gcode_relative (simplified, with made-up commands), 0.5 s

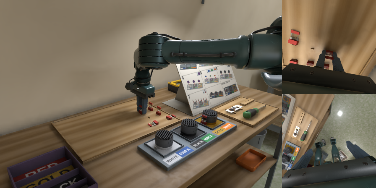R 399 -119 312, 0 0 -100, 0 -100 0, 110. L 384 586 25, 0 0 -100, 73 68 0, 22. Base. Camera -494 521 447, 93 7 -37, 8 -100 1

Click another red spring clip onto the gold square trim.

T2 G91 G1 X-0.4 Y-0.5 Z22.7 A0.0 B0.0 C0.0 S0.5
